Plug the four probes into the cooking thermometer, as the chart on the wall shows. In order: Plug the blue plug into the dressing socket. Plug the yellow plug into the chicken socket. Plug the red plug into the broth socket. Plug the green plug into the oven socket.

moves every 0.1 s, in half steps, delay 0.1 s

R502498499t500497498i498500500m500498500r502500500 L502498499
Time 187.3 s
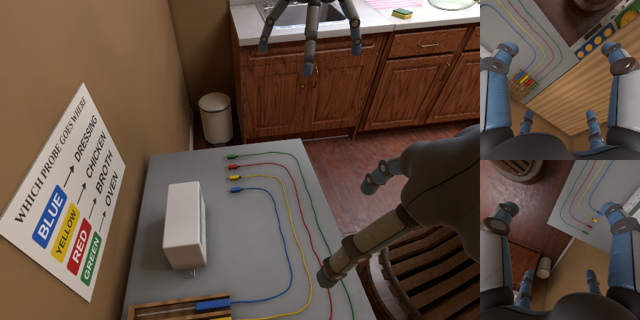C545 R537569417499600499402500518195t500390679i609500679m500609679r391500679e592522504 L547579289499600501598501517196t500610679i610500679m500390679r390500679e624525218

Rt500480489i492500502m500492502r508500502
Rt500478487i483500505m500483505r517500505
Rt500477485i483500504m500483504r517500504
Rt500484488i483500504m500483504r517500504
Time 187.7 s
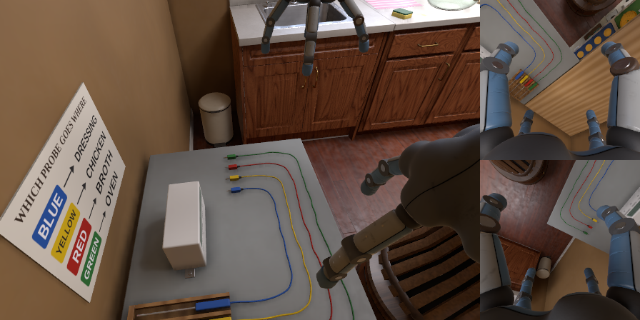C545 R537569417500600499402500518195t500371668i599500682m500599682r401500682e591522504 L547579289499600501598501517196t500610679i610500679m500390679r390500679e624525218

Ri483500503m500483503r517500503
Ri483500502m500483502r517500502
Ri483500501m500483501r517500501
Ri483500500m500483500r517500500
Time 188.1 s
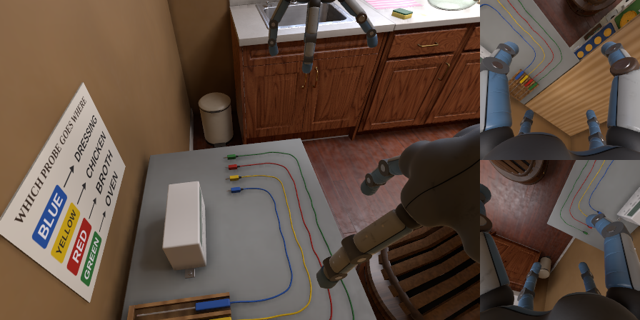C545 R537569417500600499402500518195t500359658i578500685m500578685r422500685e591522504 L547579289499600501598501517196t500610679i610500679m500390679r390500679e624525218

Ri483500500m500483500r517500500
Ri484500500m500483499r516500500
Ri486500499m500483498r514500499
Ri486500499m500483498r514500499
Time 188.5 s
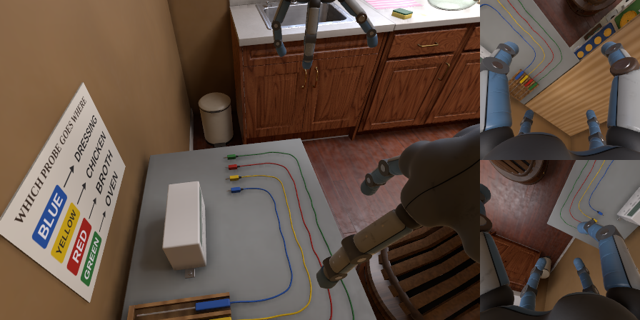C545 R537569417499600499402500518180t500359658i558500686m500558685r442500686e591522504 L547579289499600501598501517196t500610679i610500679m500390679r390500679e624525218

Ri487500499m500484497r513500499
Ri488500499m500484496r512500499
Ri488500498m500484495r512500498
R506496500i488500498m500484495r512500498
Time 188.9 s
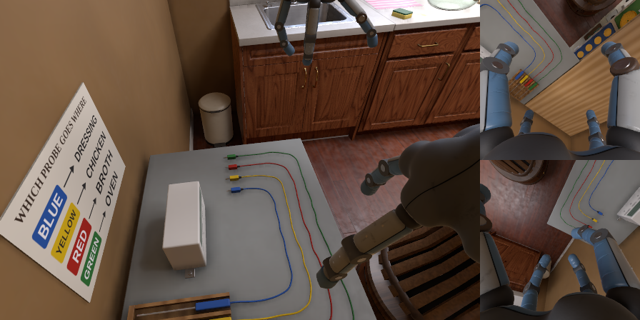C545 R537569417499600499402500518160t500359658i543500684m500538681r457500684e591522504 L547579289499600501598501517196t500610679i610500679m500390679r390500679e624525218

Ri488500498m500485494r512500498
Ri489500498m500485493r511500498
Ri489500497m500485492r511500497
Ri489500497m500486492r511500497
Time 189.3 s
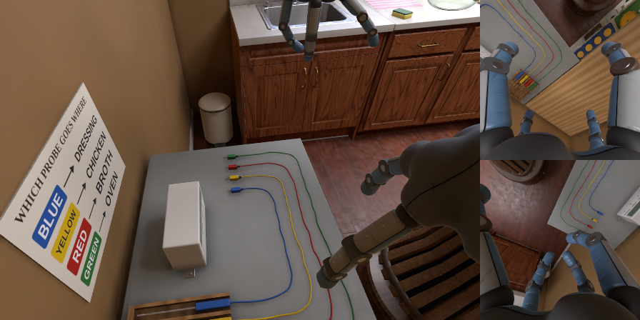C545 R537569417499600499402500518142t500358658i530500682m500520674r470500682e592522504 L547579289499600501598501517196t500610679i610500679m500390679r390500679e624525218

R501502498499496502500m500486491e497500497
R494516492498478506500m500487491e502486499
R485528487497458510500m500488490e502494501
R483532487497450511500m500488490e496520501
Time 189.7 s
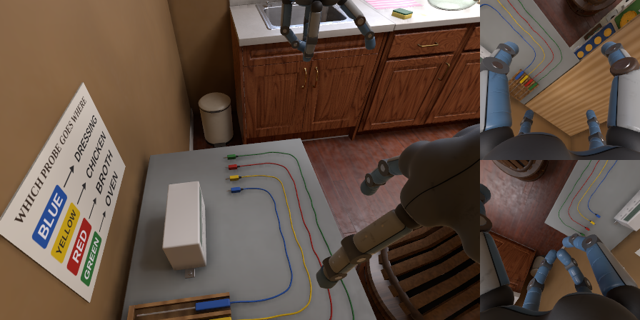C545 R536572416497600498400497507125t500358658i520500679m500503663r480500679e592520504 L547579289499600501598501517196t500610679i610500679m500390679r390500679e624525218

R483532487498446514500m500489489
R485532487500446515500m500489489 L502500501
R487528488500446515500m500490489
R489526488500446515500m500491488e499534504
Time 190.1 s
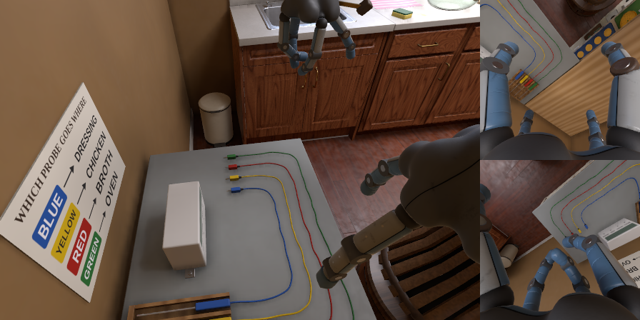C545 R531579413489599494407488466112t500358658i520500679m500490651r480500679e592526505 L547579289499600501598501517196t500610679i610500679m500390679r390500679e624525218

R489526488502448515500m500491488e501528504
R488524490503448518500m500492488e503526505
R488524490505448518500m500492487
R490524491507448519500m500493487e498550501
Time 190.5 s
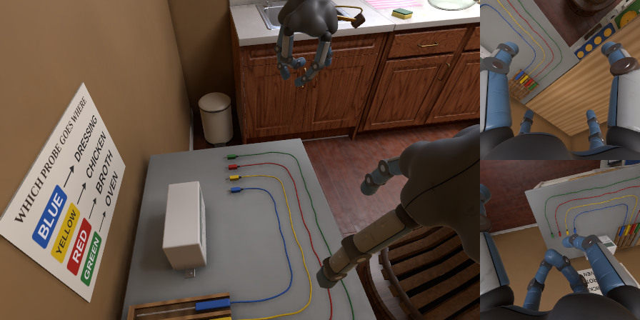C545 R528585411480598490430479432101t500358658i520500679m500479636r480500679e593533507 L547579289499600501598501517196t500610679i610500679m500390679r390500679e624525218

R490524491507448519500m500495489
R490524491507448519500m500497491
R490522491509450519500m500499493
R491520489511450520500m500500494
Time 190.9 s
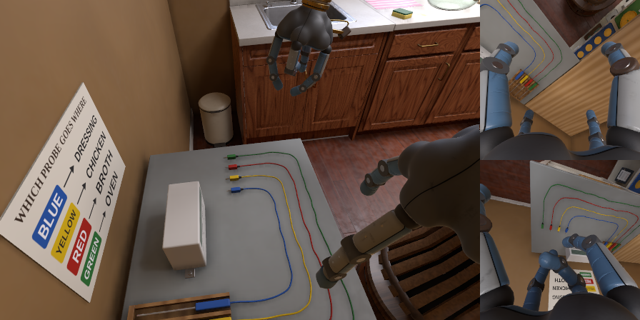C545 R524590409472595485466476409095t500358658i520500679m500473623r480500679e594542508 L547579289499600501598501517196t500610679i610500679m500390679r390500679e624525218

R493522489513450521500m500500495e506512506
R490522491513450521500m500501495e505510504
R490520493513452521500m500501495e505512504
R490522491515452521500e506514506
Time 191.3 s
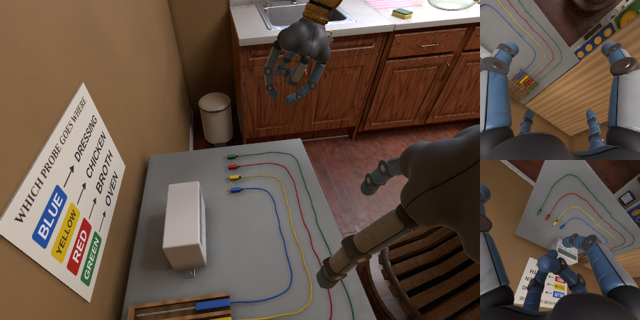C545 R521596406464592482507483402096t500358658i520500679m500474616r480500679e596545510 L547579289499600501598501517196t500610679i610500679m500390679r390500679e624525218

R490522491514452523500e507510504
R492522491516452524500
R492522491518454524500
R490522491518454524500
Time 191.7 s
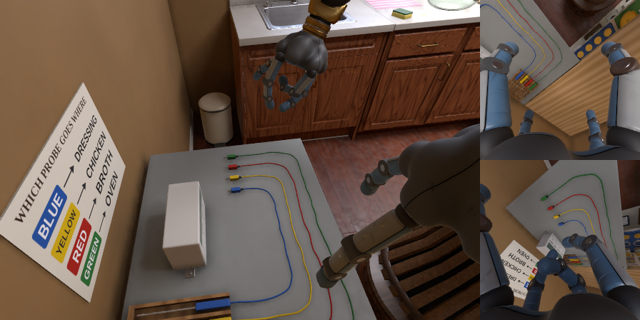C545 R518601404456587478544499410096t500358658i520500679m500474614r480500679e598546512 L547579289499600501598501517196t500610679i610500679m500390679r390500679e624525218

R490524491518454524500
R492524491520456525500
R492524491522456525500
R492526491522456525500e499492498
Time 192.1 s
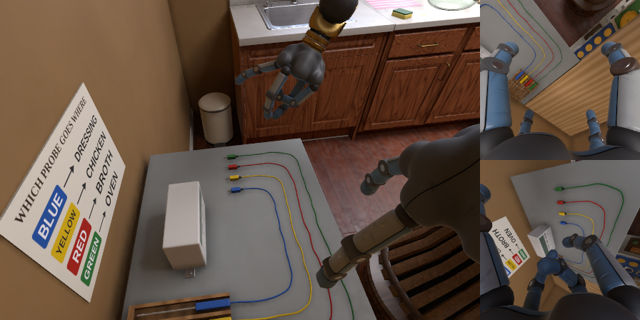C545 R515606402449582474570522432096t500358658i520500679m500474614r480500679e600548513 L547579289499600501598501517196t500610679i610500679m500390679r390500679e624525218

R492526491523458526500
R492526493523458528500
R492528491523458528500
R492530493525460527500
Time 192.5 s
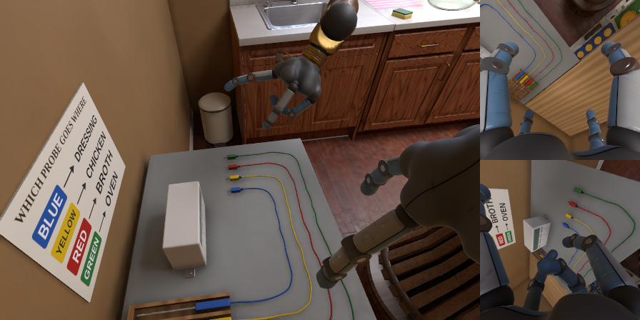C545 R513612400442576471581547465096t500358658i520500679m500474614r480500679e600546513 L547579289499600501598501517196t500610679i610500679m500390679r390500679e624525218

R490532493527462527500
R490534491529462530500
R492536491529462530500
R492540491529464530500
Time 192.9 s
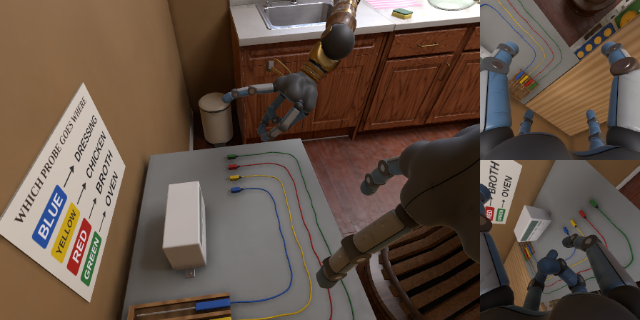C545 R510620398436570468573568501096t500358658i520500679m500474614r480500679e599545513 L547579289499600501598501517196t500610679i610500679m500390679r390500679e624525218

R490546491527468527500
R488556490518478518500
R488562492510488509500
R492556491
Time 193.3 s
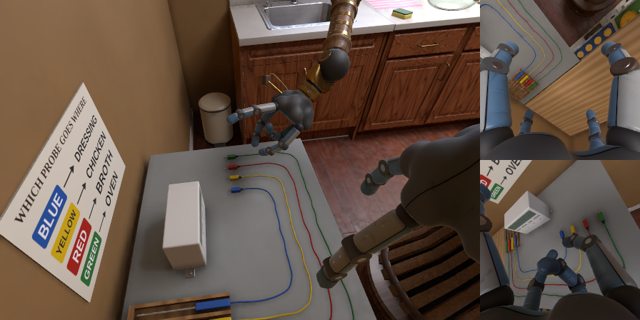C545 R507631396432565466558576528096t500358658i520500679m500474614r480500679e597549510 L547579289499600501598501517196t500610679i610500679m500390679r390500679e624525218

R495540494
R499522498
R502508499
hold
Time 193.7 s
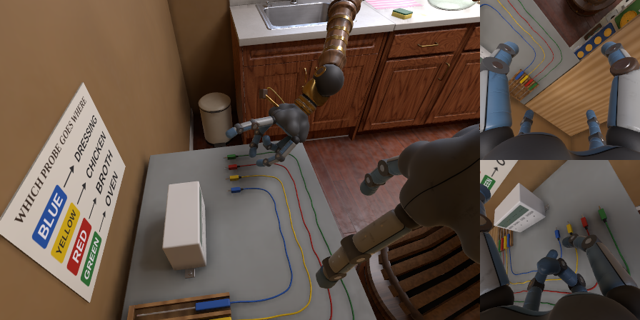C545 R505639395432564466557577529096t500358658i520500679m500474614r480500679e595557508 L547579289499600501598501517196t500610679i610500679m500390679r390500679e624525218

hold
hold
R500510487499510502500
R499520475499520504500
R500526466498526506500
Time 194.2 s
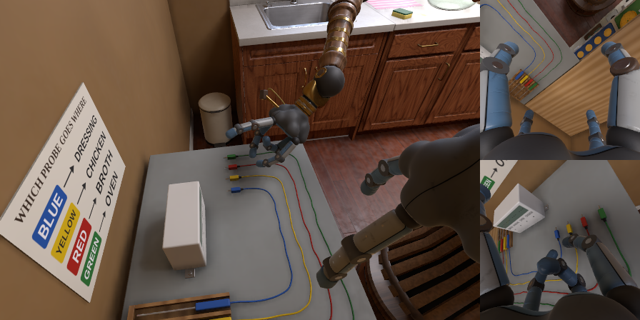C545 R505640395430564467558577527096t500358658i520500679m500474614r480500679e595560507 L547579289499600501598501517196t500610679i610500679m500390679r390500679e624525218

R498526466500528508500e483596447
R498526466500530508500
R500526466498530506500
R500524471499522504500
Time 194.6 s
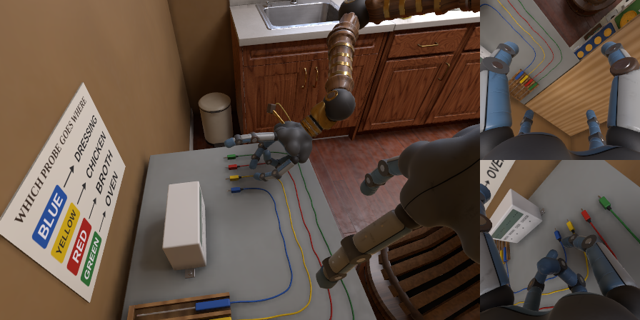C545 R504646388423561481559579514096t500358658i520500679m500474614r480500679e592579497 L547579289499600501598501517196t500610679i610500679m500390679r390500679e624525218

R499518477501514504500
R500510485501508504500
R502506492
hold
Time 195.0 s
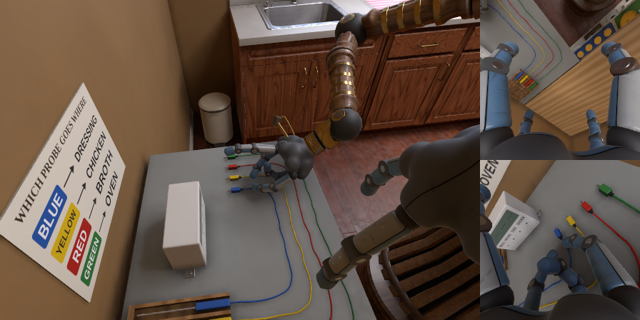C545 R503650383420559490558581507096t500358658i520500679m500474614r480500679e589588488 L547579289499600501598501517196t500610679i610500679m500390679r390500679e624525218

hold
R502498501
hold
R500498500
R487502500
R473506498500502500500
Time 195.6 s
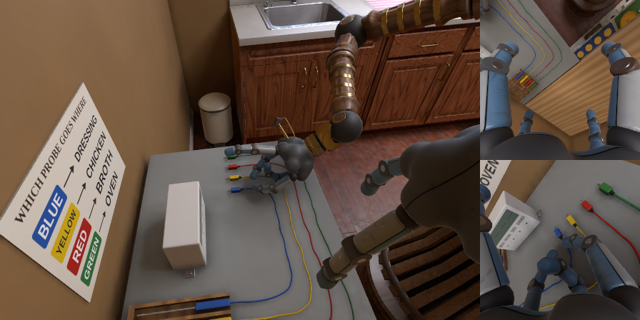C545 R503651383419558490558581507096t500358658i520500679m500474614r480500679e589588488 L547579289499600501598501517196t500610679i610500679m500390679r390500679e624525218

R470512497
R471516498
R478518497
R486514498
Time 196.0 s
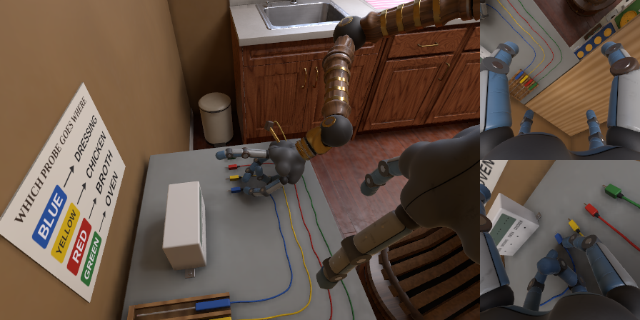C545 R497654382420559491558581506096t500358658i520500679m500474614r480500679e587589485 L547579289499600501598501517196t500610679i610500679m500390679r390500679e624525218

R494508500
R498504499
R500502500
hold
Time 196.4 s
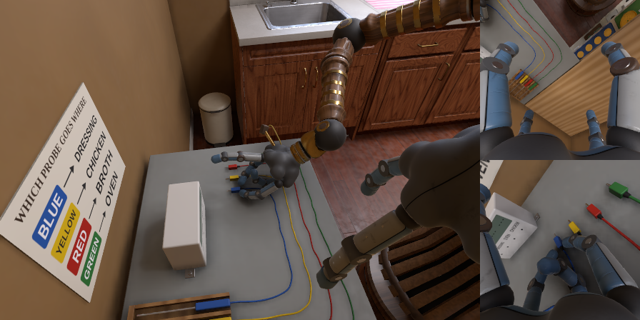C545 R494656382419559491558581506096t500358658i520500679m500474614r480500679e586590483 L547579289499600501598501517196t500610679i610500679m500390679r390500679e624525218

hold
Ri487500494r513500494
Ri485500492r515500492
Ri485500492r515500492
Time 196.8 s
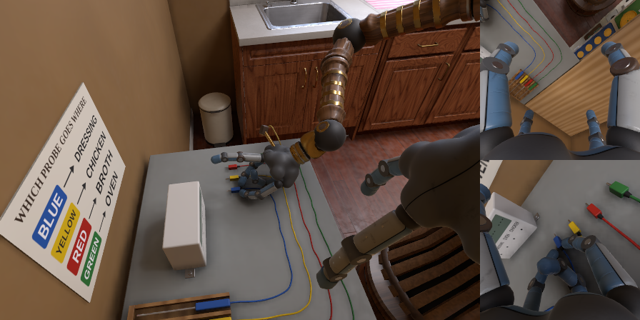C545 R494656382419559491558581506096t500358658i514500677m500474614r486500677e586590483 L547579289499600501598501517196t500610679i610500679m500390679r390500679e624525218

Ri486500491r514500491
Ri486500491r514500491
hold
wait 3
R502478492
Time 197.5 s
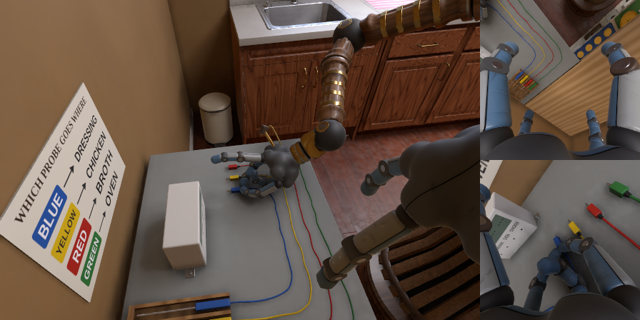C545 R494656382419559491558581506096t500358658i510500674m500474614r490500674e586590483 L547579289499600501598501517196t500610679i610500679m500390679r390500679e624525218

R502458480
R502452459
R502460438
R500476416
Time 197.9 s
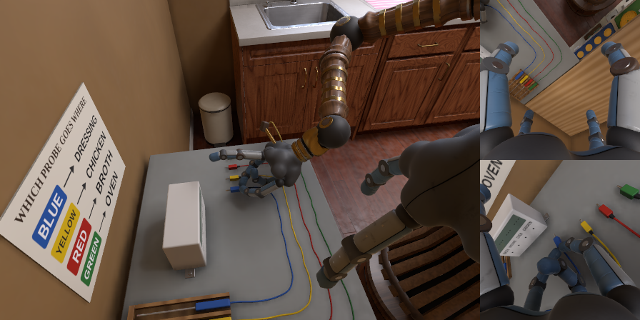C545 R494649376419559491558581506096t500358658i510500674m500474614r490500674e583587481 L547579289499600501598501517196t500610679i610500679m500390679r390500679e624525218

R498492403
R498496397
R497498399
R491500418
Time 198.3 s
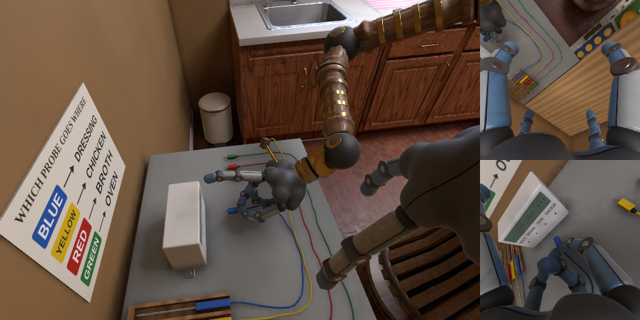C545 R493647354420559491559581506096t500358658i510500674m500474614r491500674e574588464 L547579289499600501598501517196t500610679i610500679m500390679r390500679e624525218

R483502440
R472502469
R467500490
R477498501
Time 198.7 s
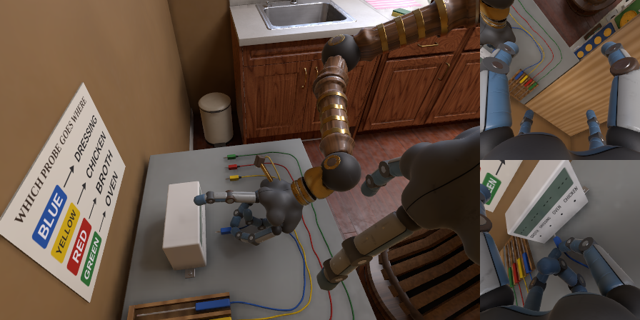C545 R488648343420559492559581506096t500358658i510500674m500474614r491500674e570589449 L547579289499600501598501517196t500610679i610500679m500390679r390500679e624525218

R491498502
hold
hold
R501498502500498500500
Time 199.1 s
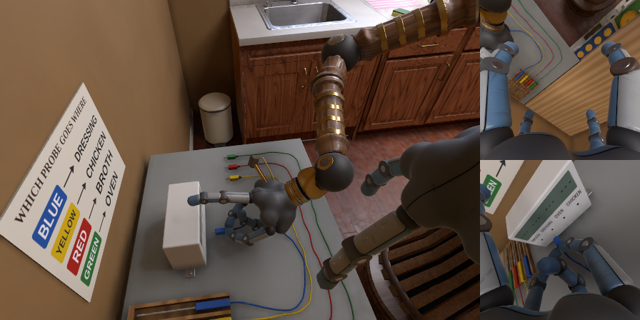C545 R486648343420559491558581506096t500358658i510500674m500474614r491500674e569588448 L547579289499600501598501517196t500610679i610500679m500390679r390500679e624525218

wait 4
R501498502
hold
hold
R503498503
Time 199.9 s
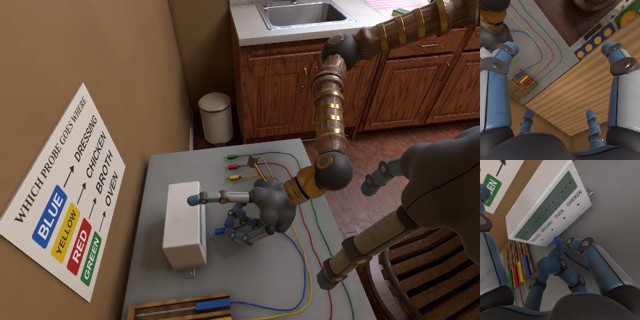C545 R485648343420559491558581507096t500358658i510500674m500474614r491500674e569588449 L547579289499600501598501517196t500610679i610500679m500390679r390500679e624525218

hold
hold
hold
R491498502
R483498501
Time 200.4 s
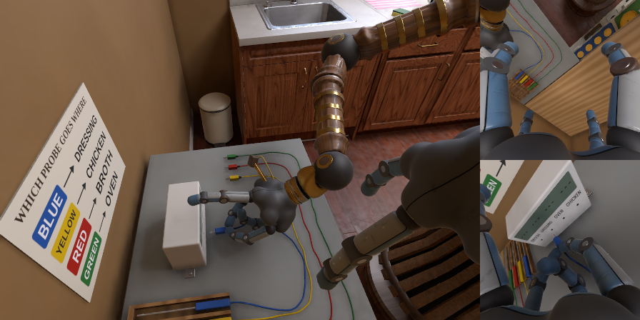C545 R486648343420559491558581507096t500358658i510500674m500474614r491500674e569588449 L547579289499600501598501517196t500610679i610500679m500390679r390500679e624525218

R484498499
R490498499
R489498501
R487496502
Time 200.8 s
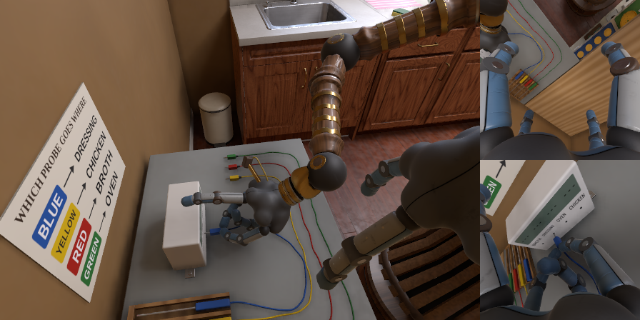C545 R482648343420559491558581507096t500358658i510500674m500474614r491500674e569587448 L547579289499600501598501517196t500610679i610500679m500390679r390500679e624525218

R485494502
R482494503
R482496503
R482498503
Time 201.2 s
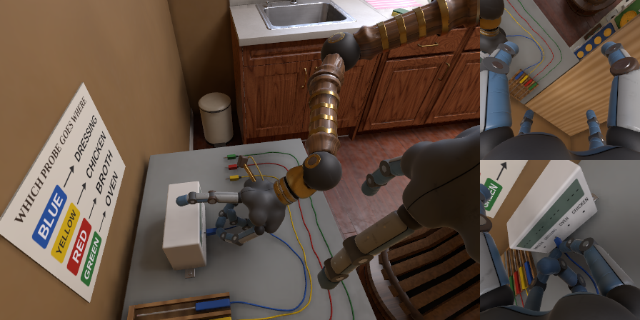C545 R479647343420559491559581507096t500358658i510502674m500474614r491502674e568586447 L547579289499600501598501517196t500610679i610500679m500390679r390500679e624525218

R482498505i486497491
R482498505r514496491
R484498506i486495491
R485498508
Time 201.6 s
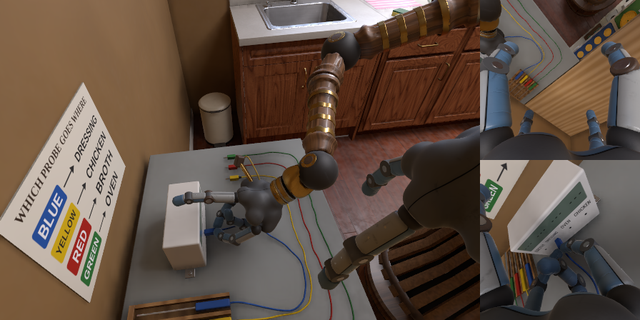C545 R478647342420559490559581507096t500358658i510504674m500474614r491504674e568586446 L547579289499600501598501517196t500610679i610500679m500390679r390500679e624525218

R486496506499502502500
R486494504
R487496502
R489500503
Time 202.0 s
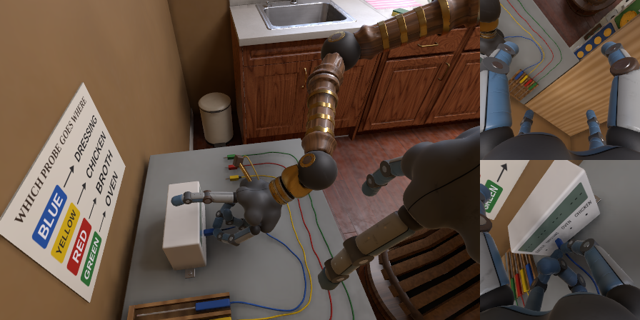C545 R477647342420560491559580507096t500358658i510505674m500474614r490505674e568586446 L547579289499600501598501517196t500610679i610500679m500390679r390500679e624525218

R488502505
R488504507
R492502506
R496502505
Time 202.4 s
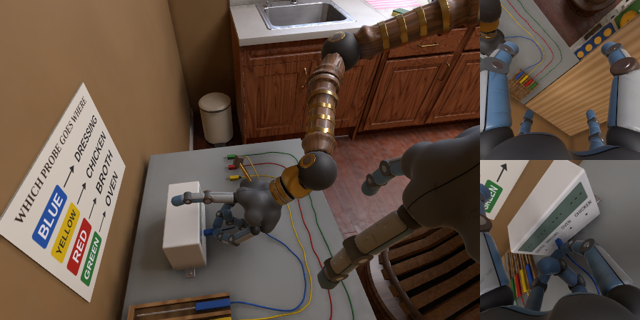C545 R477647342420559491559580506096t500358658i510505674m500474614r490505674e568586446 L547579289499600501598501517196t500610679i610500679m500390679r390500679e623525218

R501502502
R503502503
R503500503
R501498502
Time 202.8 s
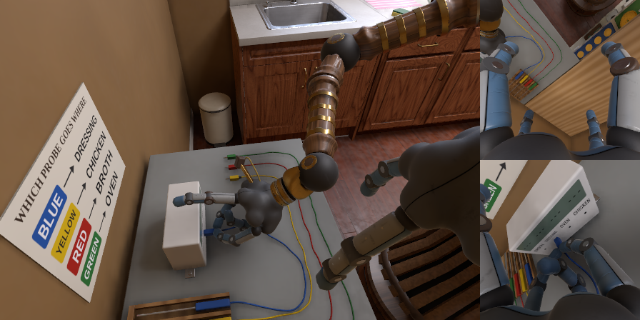C545 R478648342420559491559581506096t500358658i510501674m500474614r490501674e568587446 L547579289499600501598501517196t500610679i610500679m500390679r390500679e623525218

hold
hold
Ri507500501r493500501
hold
Ri507500501
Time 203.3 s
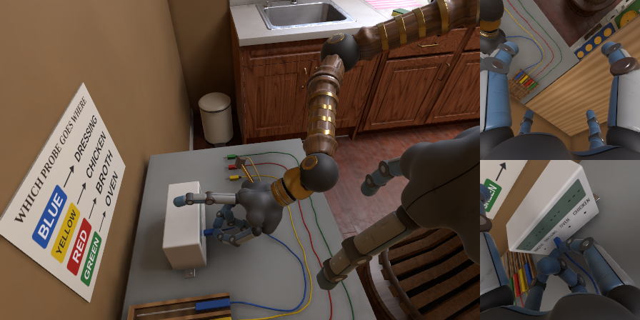C545 R478648342420559491558581506096t500358658i511501674m500474614r489501674e568587446 L547579289499600501598501517196t500610679i610500679m500390679r390500679e624525218

Ri509500503r491500503
Ri504500503r496500503
Ri500500502r500500502
hold
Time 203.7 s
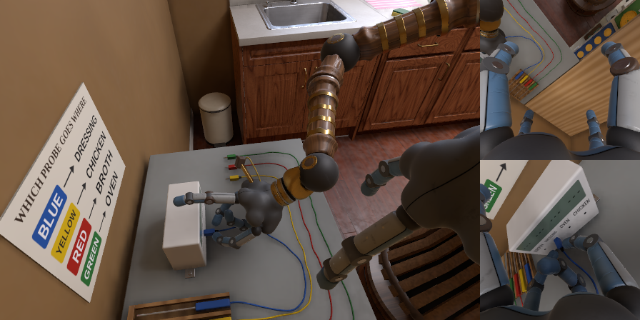C545 R478648342420559491558581506096t500358658i520501677m500474614r480501677e568587446 L547579289499600501598501517196t500610679i610500679m500390679r390500679e624525218

Ri498499501r502499501
hold
hold
hold
R522492504
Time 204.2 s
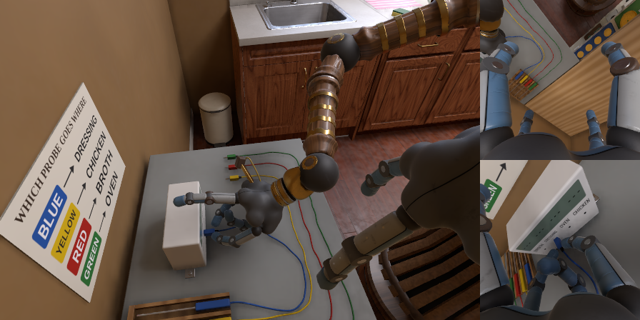C545 R478648342420559491558581506096t500358658i518500679m500474614r483500678e568587446 L547579289499600501598501517196t500610679i610500679m500390679r390500679e624525218

R541486508
R555482519
R557484534
R551488551
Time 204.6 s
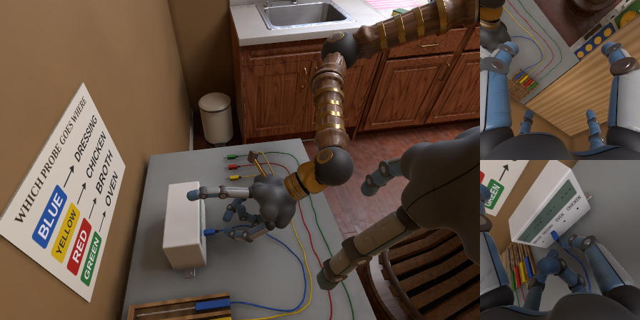C545 R487645345420559491558581506096t500358658i518500679m500474614r483500678e569587451 L547579289499600501598501517196t500610679i610500679m500390679r390500679e624525218

R540494567
R534500581
R532504589
R528502592
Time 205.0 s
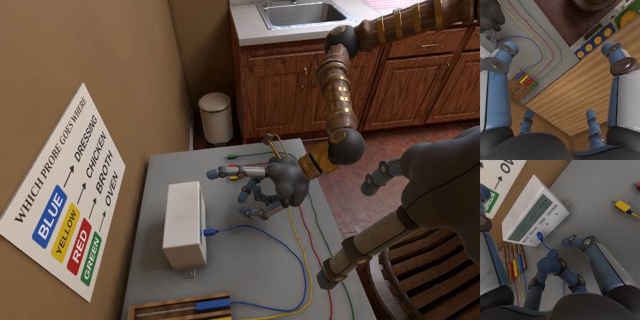C545 R496644360419558491558581506096t500358658i518500679m500474614r483500678e575588465 L547579289499600501598501517196t500610679i610500679m500390679r390500679e624525218

R528502594
R526506594
R521510588
R514514579
